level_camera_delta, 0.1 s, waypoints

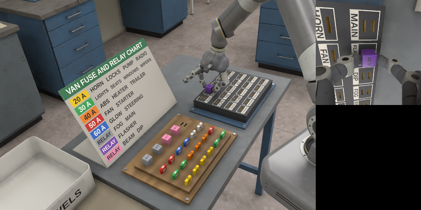R 160 752 1163, -15 98 10, -81 -18 56, 27, tips 0 -25 174, 30 106 172, 0 25 177, -30 106 172. Camera 799, -5 58 81, 100 9 0

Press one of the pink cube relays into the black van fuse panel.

R499482498500500500501t500500499i500500500m500500500r500500500
